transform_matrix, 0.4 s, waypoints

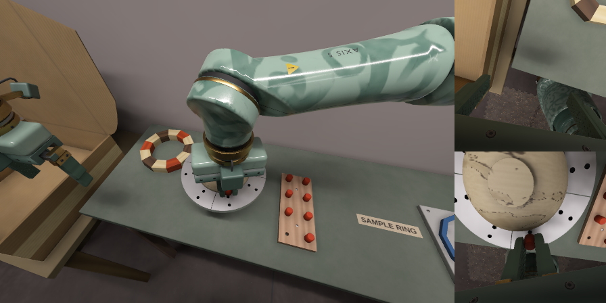R 413 36 119, -1 0 -100, 29 -96 0, 14. L 379 370 149, 0 0 -100, 0 -100 0, 110. Base. Camera 248 12 431, 65 10 -76, 15 -99 0
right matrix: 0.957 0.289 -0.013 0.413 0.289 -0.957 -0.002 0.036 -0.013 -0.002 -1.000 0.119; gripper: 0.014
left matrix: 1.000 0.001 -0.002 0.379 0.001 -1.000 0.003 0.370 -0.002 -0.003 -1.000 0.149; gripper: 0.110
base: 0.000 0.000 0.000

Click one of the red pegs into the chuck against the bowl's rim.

right matrix: 0.957 0.290 -0.012 0.414 0.290 -0.957 -0.002 0.035 -0.012 -0.002 -1.000 0.106; gripper: 0.000
left matrix: 1.000 0.001 -0.002 0.379 0.001 -1.000 0.002 0.370 -0.002 -0.002 -1.000 0.149
